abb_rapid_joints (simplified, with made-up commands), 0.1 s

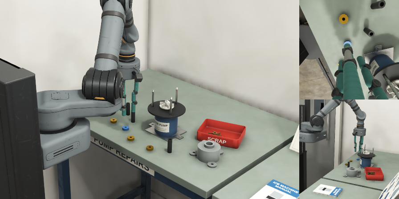R joints 35 -71 36 106 -12 45 -94, 483 125 91, -1 -1 -100, 88 48 -1, 39. Torso joints 820. Base. Camera -686 -1116 912, 66 63 -42, 70 -72 2
MoveAbsJ [35.1,-71.2,36.1,106.1,-11.5,44.7,-94.1], v10, fine, tool0;
g_MoveTo 38.6;
Set_torso [819.6];
Set_base [0.0,0.0,0.0];

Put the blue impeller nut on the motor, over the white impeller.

MoveAbsJ [36.2,-72.6,41.5,107.0,-8.7,36.8,-93.5], v300, fine, tool0;
Set_base [0.0,0.1,0.0];
